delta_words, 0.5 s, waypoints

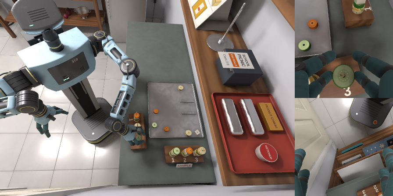R -400 754 261, 0 100 0, 41 0 91, 112, tips 19 -66 131, 19 66 131, -19 66 131, -19 -66 131. L 34 893 228, 64 77 -8, -12 0 -99, 23, tips 19 20 130, 19 -19 130, -19 -25 131, -19 24 131. Base. Camera 1027, 7 87 48, 100 -8 0

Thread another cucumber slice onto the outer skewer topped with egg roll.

R right 0 tipaway 0i500500500m500500500r500500500 L down 6 tipaway 0 open 6t500505501i500496501m500501500r500499500 B500500500
